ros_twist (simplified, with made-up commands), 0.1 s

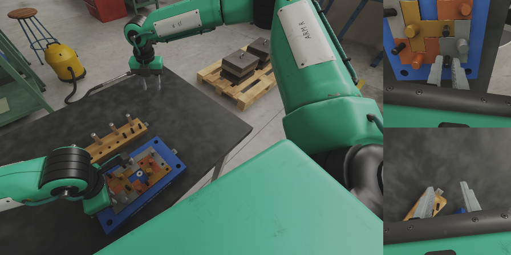R 660 -167 148, 1 1 -100, -50 -87 -1, 45. L 345 104 66, 0 0 -100, -100 0 0, 17. Base. Camera 120 -38 571, 52 -31 -79, -50 -86 0

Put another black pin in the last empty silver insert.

right_twist: {linear: {x: -0.012, y: 0.019, z: 0.051}, angular: {x: 0.00, y: 0.00, z: 0.00}}
right_gripper: {position: 0.045}
left_twist: {linear: {x: 0.000, y: -0.001, z: 0.070}, angular: {x: 0.00, y: 0.00, z: 0.00}}
left_gripper: {position: 0.024}
cmd_vel: {linear: {x: 0.000, y: 0.000}, angular: {z: 0.00}}
